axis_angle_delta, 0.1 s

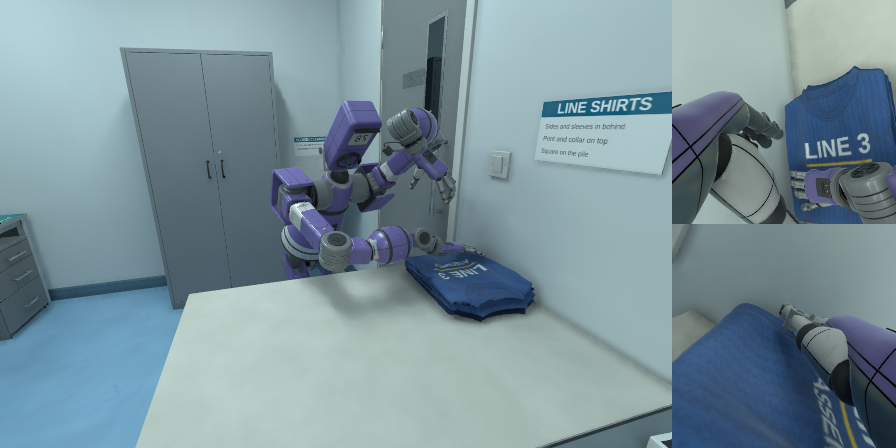R 484 253 831, 12 38 -92, 29 87 40, 19, tips 56 104 74, 28 133 107, 4 144 111, -18 138 104. L 484 77 1128, -35 37 -86, -92 -30 24, 96, tips 15 12 123, 21 -106 124, 4 -106 126, -12 -107 121. Base. Camera 1126 -679 1334, -80 52 -30, 55 83 -2

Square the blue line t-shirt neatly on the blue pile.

right position: 0.0 0.0 1.0; rotation: -0.80 0.60 -0.01 0.3; gripper: 2.7; thumb: 0.0 0.0 0.0; index: -0.1 0.9 -0.8; middle: 0.0 0.9 -0.9; ring: 0.0 0.6 -0.7
left position: 0.0 0.0 0.0; thumb: 0.0 0.0 0.0; index: 0.0 0.1 0.0; middle: 0.0 0.0 0.0; ring: 0.0 0.0 0.1
base: 0.0 0.0 0.0
